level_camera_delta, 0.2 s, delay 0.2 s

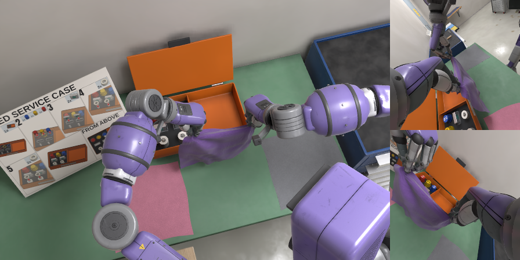R 138 1052 500, -1 100 2, -44 -2 90, 0, tips 14 39 125, 24 48 125, 6 49 126, -10 43 56. L -31 1033 463, 2 100 0, -97 2 -25, 0, tips 15 -40 126, 21 -52 126, 3 -49 127, -13 -47 122. Base. Camera 1300, -2 91 41, 100 3 0

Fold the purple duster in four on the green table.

R499512506500503500500t502516494i497493497m499492496r500499501 L499503506500500500500t502479493i498513496m501507497r500500500 B500500500
